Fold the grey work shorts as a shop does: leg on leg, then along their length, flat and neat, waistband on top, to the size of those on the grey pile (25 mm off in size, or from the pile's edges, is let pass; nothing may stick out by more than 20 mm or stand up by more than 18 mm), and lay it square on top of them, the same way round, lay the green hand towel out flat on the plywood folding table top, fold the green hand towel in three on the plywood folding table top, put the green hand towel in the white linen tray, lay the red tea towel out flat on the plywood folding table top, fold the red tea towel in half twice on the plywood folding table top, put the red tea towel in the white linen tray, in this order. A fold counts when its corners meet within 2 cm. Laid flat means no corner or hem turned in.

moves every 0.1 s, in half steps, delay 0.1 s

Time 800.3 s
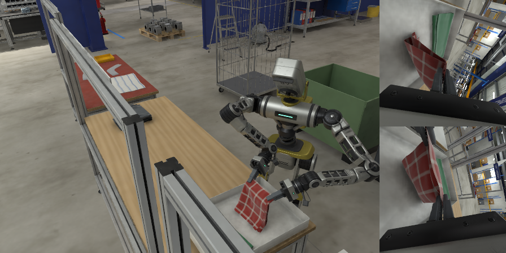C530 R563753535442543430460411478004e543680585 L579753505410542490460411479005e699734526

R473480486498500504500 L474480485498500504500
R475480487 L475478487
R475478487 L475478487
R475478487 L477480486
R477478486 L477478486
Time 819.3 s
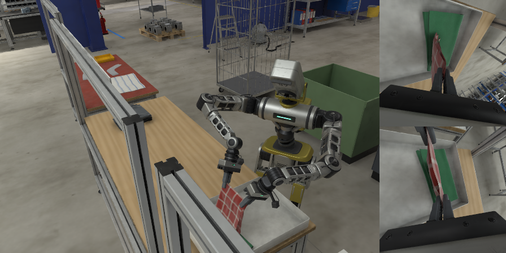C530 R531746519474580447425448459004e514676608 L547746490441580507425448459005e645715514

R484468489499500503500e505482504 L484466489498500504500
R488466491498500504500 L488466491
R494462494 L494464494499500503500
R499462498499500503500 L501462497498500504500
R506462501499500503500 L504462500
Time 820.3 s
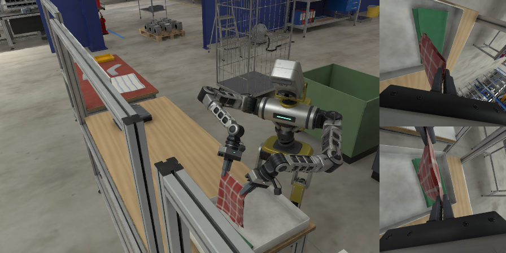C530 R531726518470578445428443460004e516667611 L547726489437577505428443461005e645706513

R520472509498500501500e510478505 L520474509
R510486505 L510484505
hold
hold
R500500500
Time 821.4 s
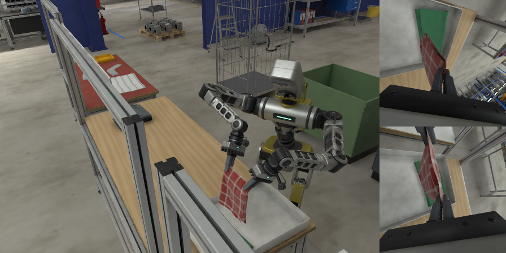C530 R535722520469577444428443461004e518663613 L551722490437577505428443461005e648705511

Re474558492
R498502501e472566494
Re479564492
Re484566489
Re488564488
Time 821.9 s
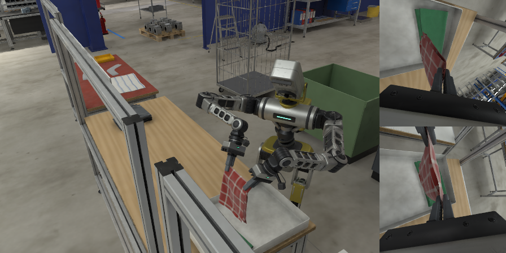C530 R535721520469577444428443461004e513677611 L551722490437577505428443461005e648705511

Re491566489
Re496568486
Re500562486
Re504562483
Re510564482
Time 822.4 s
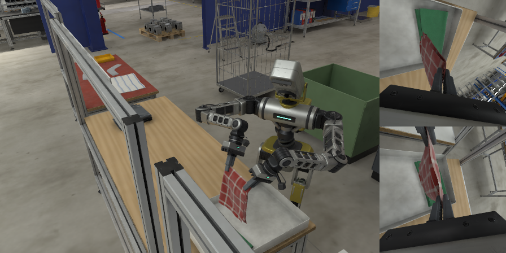C530 R535721520470577444428443461004e511695608 L551722490437577505428443461005e648705511

Re513566483
Re520564478
Re524564478
Re529562478
Re534558474
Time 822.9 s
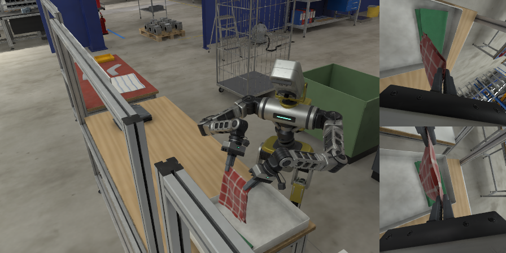C530 R535721520470577444428443461004e515713603 L551722490437577505428443461005e648705511

Re524540483
hold
hold
hold
hold
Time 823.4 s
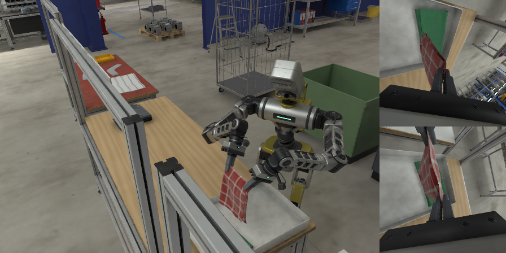C530 R535721520469577444428443461004e520721599 L551722490437577505428443461005e648705511

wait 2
B497500506
B492500519
L504498500 B486500533
R504498500 B480499545
B475499555
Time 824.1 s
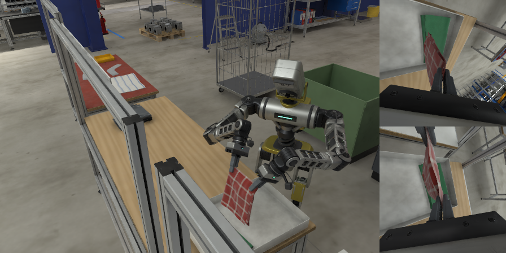C530 R542721517473577442430443457004e523721596 L560722488437577501430443457005e656705515

B472498564
L503500501 B470498570
R502500499 B469498572
B468498572
B470498569
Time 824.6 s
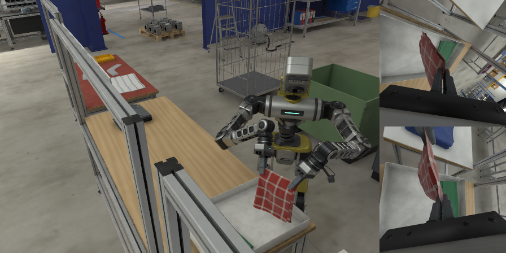C530 R578721512487577437443443441004e539721584 L602722489438577486442443442005e688705539

B473498563
L500500498500498500500 B476499555
L498500498 B481499544
R498500500 L498500500500500500500 B486499532
B492500518
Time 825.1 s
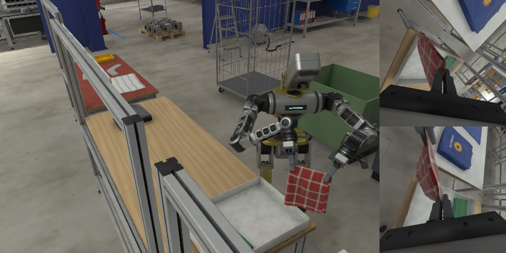C530 R608721516501577436457443431004e556721577 L637721498443577472457443430005e712705567

R496502500 L496502498 B495500506
B488500500
B472500499
B457500500
R500494508 B449500501
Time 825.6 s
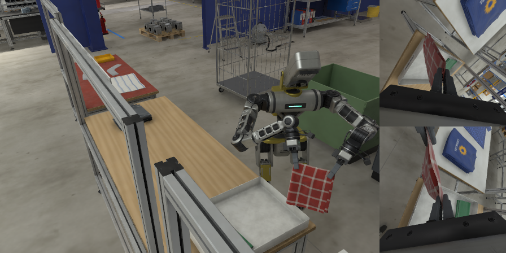C530 R614722522504577437460443428004e558721582 L643722506444577470460443428005e714705577

B448500501
B452500500
R500500498 B463500500
B478500500
B493500499
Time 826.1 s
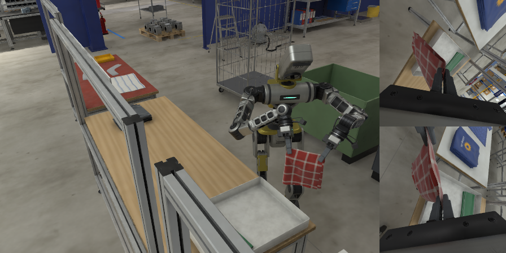C530 R613721550504577436460442429004e558721609 L643721533444577469460442429005e714705603

B500500493
B499500484
L498498502 B495500475
R498498504 L496496504 B492500466
B491501457
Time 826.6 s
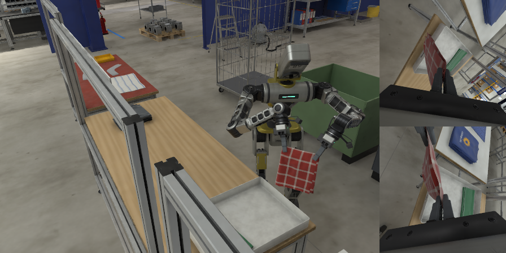C530 R607721553501577436457443430004e554721615 L636722536442577472457443430005e710705603

R498500500 B489501449
R498500500 L498500500 B488501442
B487500436
B486500431
B485501427
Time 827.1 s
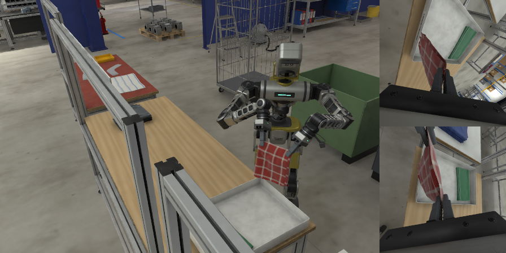C530 R581721569488577437444443441004e541721640 L605721546438577485443443441005e691705596

R501500502500502500500 L501500502498502501500 B484502424
B484501422
L500500500 B484501421
R498500501 B484501421
B484501422
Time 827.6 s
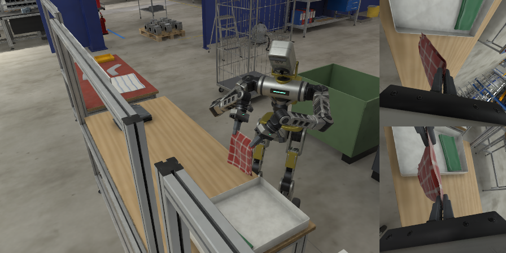C530 R549722601470577443428443460004e533721680 L566722571436577503428442461005e664705594

B485501425
B486501429
B486501433
B487501438
B489501445
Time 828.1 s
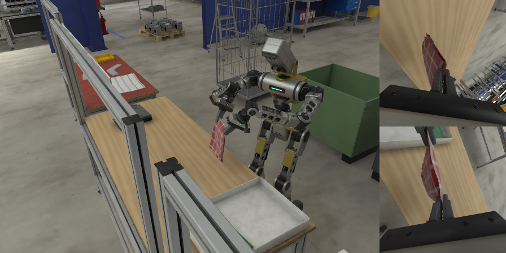C530 R529722638455577454420443482004e536721719 L537722605440577521420442482005e637705600

R500500497 B491501453
B492500460
L501500498 B494500468
B495500478
R501500498 L502500497 B497500487
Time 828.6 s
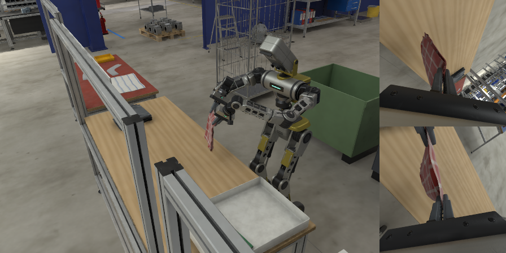C530 R523721663448577463418443496004e543721742 L524722630444577531418442497005e622705607

R502500497 L503500495
hold
hold
hold
hold
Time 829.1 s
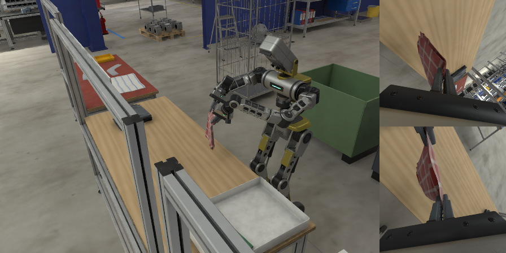C530 R522721666447577464418443498004e544721744 L523722633445577533418442498005e621706608

hold
R499500483500494500500e497488498 L505500484500494500500
R498498466500488500500e494476494 L512498470500488500500
R496498460500484500500e497480486 L513498463500484500500
R496498460500484500500 L512498465500484500500
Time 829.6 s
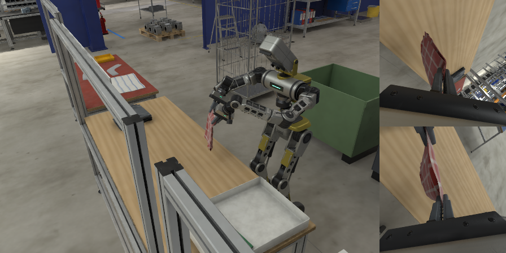C530 R522721663449577462418443494004e544719743 L525721629443577530419442495005e622706606

R495498462500484500500 L514498466500486500500
R496498460500484500500 L514498466500486500500
R496500460499486502500 L512498465500484500500
R495498462499486502500 L512500465500484500500
R495498462500484500500 L512500465500486500500
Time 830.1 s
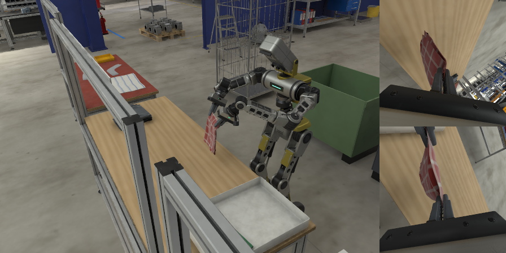C530 R521721651455577455420443482004e544716738 L528721620439577521420442482005e628706601

R496498460498484499500 L512498465501484498500
R495498462500486500500 L514498466501484498500
R497498463500486500500 L514498466500486500500
R496498460500484500500 L512500465500486500500
R496500460500484500500 L512498465500484500500
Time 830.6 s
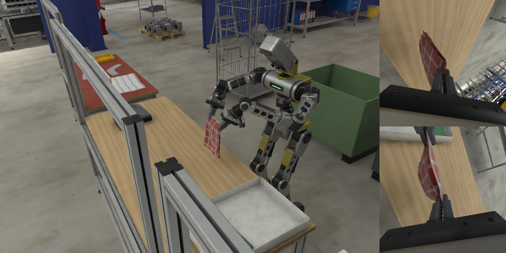C530 R520721641462577449423443471004e545714731 L532721610437577513424443471005e633706598

R495498462499486502500 L512498465500484500500
R498496466499486502500 L513498468500486500500
R499498478 L507500481500492500500
hold
hold
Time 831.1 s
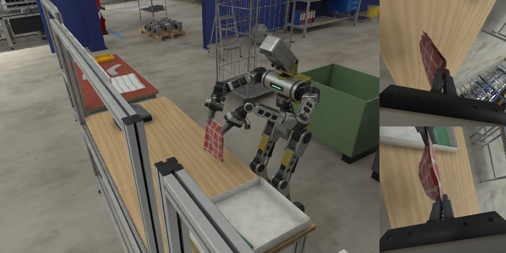C530 R519720631468577445428443461004e547711725 L535720602436577505428443461005e636706596

hold
hold
hold
hold
R497502501
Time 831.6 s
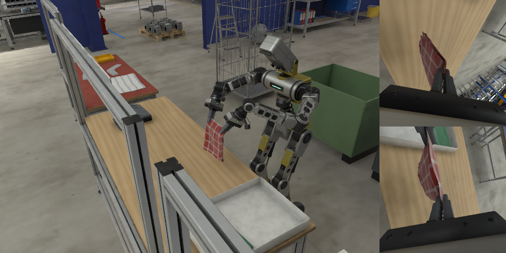C530 R519720631468577444428442461004e547711725 L534720602436577505428443461005e636706596

hold
hold
hold
hold
R500510500e501512498 L500508500e499510502
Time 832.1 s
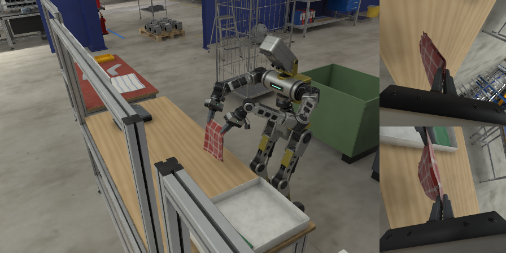C530 R518720631468577444428442461004e547711725 L534720602436577505428443461005e636706596

R500526500e501528498 L500524500e499526502
R501540498e500540500 L500540500e500538500
R500550500e499546502 L501550498e503546499
R500550500e501546503 L501550498e503546499
R500540500500498500500e499538502 L500540500e500538500
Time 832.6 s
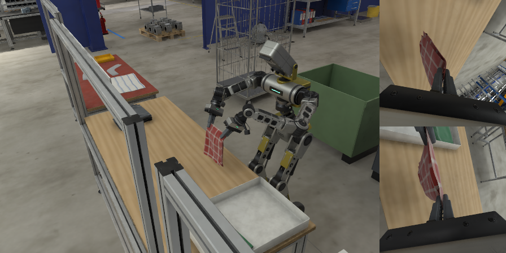C530 R518730631468577445428442461004e547719725 L535730602436577505428443461005e636714596

R502536501e500538500 L500536500e500536500
R501534503e500536500 L500534500e500536500
R500534500e500534500 L500534500e500534500
R500532500e500532500 L500532500e498534499
R500532500e499532497 L500530500e497532501
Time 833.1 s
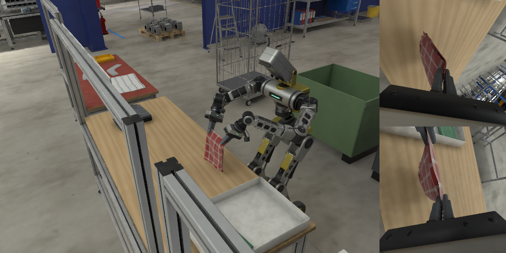C530 R518741631469577444428442461004e548730726 L535740602436577505428443461005e636724596

R500522500e500528496 L500520500e497528501
L500508500
hold
hold
hold
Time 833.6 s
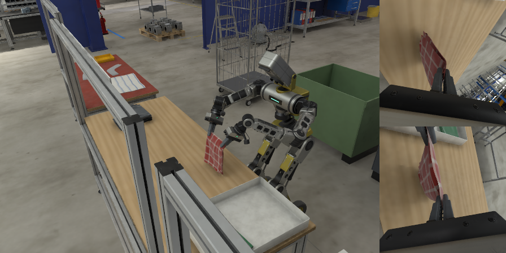C530 R518744631469577444428442461004e548735725 L534744602436577505428442461005e636729596

hold
R500500500
hold
R500498500e499502497 L500500500e497504501
Re500506496 Le494508501
Re499508494 L500498500e493510503
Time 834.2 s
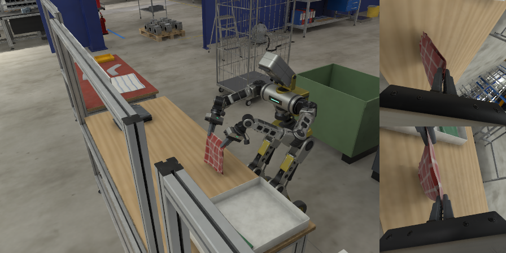C530 R518744631469577444428442461004e548735725 L535744602436577505428443461005e636730596

Re499510494 Le493512503
Re501512491 Le491514504
Re501510491 Le492514505
Re501512491 Le492514505
Re502514489 Le491518504
